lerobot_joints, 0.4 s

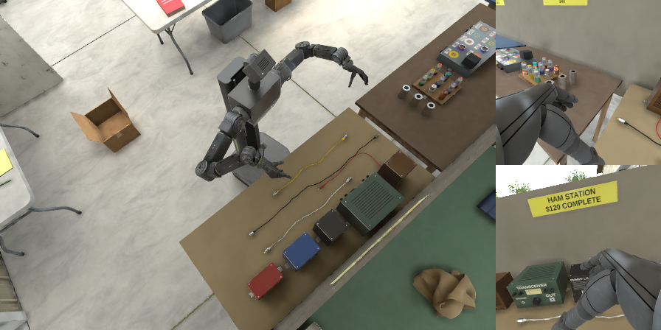R joints 16 75 16 134 67 -63 90, 473 -277 329, 49 65 -58, 85 -49 17, 61, tips 13 -11 103, 13 89 104, 5 37 62, -8 34 55, -17 32 51. L joints -35 66 57 121 70 -62 72, 450 451 221, 50 -50 -70, -71 -71 0, 81, tips 13 10 103, 18 -89 104, 3 -89 105, -11 -90 102, -24 -88 86. Torso joints 693. Base. Camera 807 -748 1674, -34 25 -91, 76 64 -10
{"right_j1.pos": 16.2, "right_j2.pos": 74.5, "right_j3.pos": 15.7, "right_j4.pos": 133.8, "right_j5.pos": 66.6, "right_j6.pos": -63.3, "right_j7.pos": 90.0, "right_grip.pos": 76, "right_thumb_x.pos": 12.7, "right_thumb_y.pos": -10.6, "right_thumb_z.pos": 103.2, "right_index_x.pos": 13.0, "right_index_y.pos": 88.8, "right_index_z.pos": 103.9, "right_middle_x.pos": 4.9, "right_middle_y.pos": 36.9, "right_middle_z.pos": 62.5, "right_ring_x.pos": -8.3, "right_ring_y.pos": 33.6, "right_ring_z.pos": 55.4, "right_little_x.pos": -17.5, "right_little_y.pos": 32.3, "right_little_z.pos": 50.9, "left_j1.pos": -34.5, "left_j2.pos": 65.6, "left_j3.pos": 57.3, "left_j4.pos": 121.3, "left_j5.pos": 69.7, "left_j6.pos": -62.4, "left_j7.pos": 72.3, "left_grip.pos": 100, "left_thumb_x.pos": 12.7, "left_thumb_y.pos": 10.3, "left_thumb_z.pos": 103.3, "left_index_x.pos": 17.7, "left_index_y.pos": -89.0, "left_index_z.pos": 104.3, "left_middle_x.pos": 3.3, "left_middle_y.pos": -89.5, "left_middle_z.pos": 105.3, "left_ring_x.pos": -10.6, "left_ring_y.pos": -90.1, "left_ring_z.pos": 102.1, "left_little_x.pos": -23.6, "left_little_y.pos": -87.9, "left_little_z.pos": 85.7, "t1.pos": 692.9, "forward.pos": 0.0, "left.pos": 0.0, "turn_left.pos": 0.0}

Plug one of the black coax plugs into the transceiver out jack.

{"right_j1.pos": 17.4, "right_j2.pos": 75.6, "right_j3.pos": 13.9, "right_j4.pos": 134.0, "right_j5.pos": 66.3, "right_j6.pos": -62.8, "right_j7.pos": 91.2, "right_grip.pos": 75, "right_thumb_x.pos": 12.5, "right_thumb_y.pos": -10.3, "right_thumb_z.pos": 103.3, "right_index_x.pos": 13.6, "right_index_y.pos": 89.0, "right_index_z.pos": 104.3, "right_middle_x.pos": 4.9, "right_middle_y.pos": 36.9, "right_middle_z.pos": 62.4, "right_ring_x.pos": -8.4, "right_ring_y.pos": 33.4, "right_ring_z.pos": 55.1, "right_little_x.pos": -17.2, "right_little_y.pos": 32.3, "right_little_z.pos": 50.7, "left_j1.pos": -34.5, "left_j2.pos": 65.5, "left_j3.pos": 57.1, "left_j4.pos": 120.5, "left_j5.pos": 70.2, "left_j6.pos": -62.0, "left_j7.pos": 71.5, "left_grip.pos": 100, "left_thumb_x.pos": 12.6, "left_thumb_y.pos": 10.3, "left_thumb_z.pos": 103.3, "left_index_x.pos": 17.8, "left_index_y.pos": -89.0, "left_index_z.pos": 104.3, "left_middle_x.pos": 3.3, "left_middle_y.pos": -89.5, "left_middle_z.pos": 105.3, "left_ring_x.pos": -10.6, "left_ring_y.pos": -90.1, "left_ring_z.pos": 102.1, "left_little_x.pos": -23.6, "left_little_y.pos": -87.9, "left_little_z.pos": 85.8, "t1.pos": 692.9, "forward.pos": 14.0, "left.pos": 43.8, "turn_left.pos": -0.3}
